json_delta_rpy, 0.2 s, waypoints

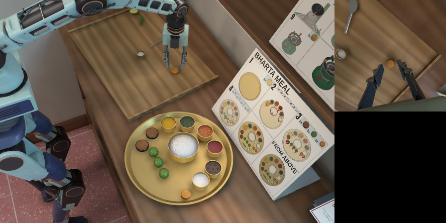R 659 -21 59, 0 2 -100, 87 -50 -1, 48. Base. Camera 181 -1020 1151, 25 56 -79, 91 -41 -1

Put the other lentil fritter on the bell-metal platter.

{"arm": {"position": {"x": -0.3, "y": 0.1, "z": -20.2}, "rotation": {"roll": 0.0, "pitch": -0.1, "yaw": 0.0}}, "base": {"forward": 0.1, "left": 0.0, "turn_left": 0.0}}
